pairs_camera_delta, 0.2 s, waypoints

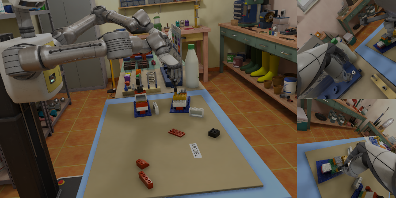R 133 -88 1236, 9 92 37, 57 26 -78, 2, tips 16 38 134, 17 64 136, 7 49 67, -11 46 60. L 78 -277 1449, 9 92 37, -98 2 19, 44, tips 14 -21 134, 26 -81 135, 7 -81 135, -11 -44 71. Base. Camera 520, -9 -92 -37

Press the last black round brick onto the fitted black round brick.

R: position x=+1 y=+3 z=+4 rotation rx=+0.1 ry=+0.2 rz=-0.2 grip=-2 thumb thumb_x=+1 thumb_y=+12 thumb_z=-4 index index_x=+2 index_y=-13 index_z=-5 middle middle_x=+0 middle_y=+0 middle_z=+0 ring ring_x=+0 ring_y=+0 ring_z=+0 | L: position x=+0 y=+0 z=-2 rotation rx=+0.3 ry=-0.1 rz=+0.0 grip=-1 thumb thumb_x=+0 thumb_y=+0 thumb_z=+0 index index_x=+0 index_y=-1 index_z=+0 ring ring_x=+0 ring_y=+0 ring_z=-1 | base forward=+0 left=+0 turn_left=+0.0
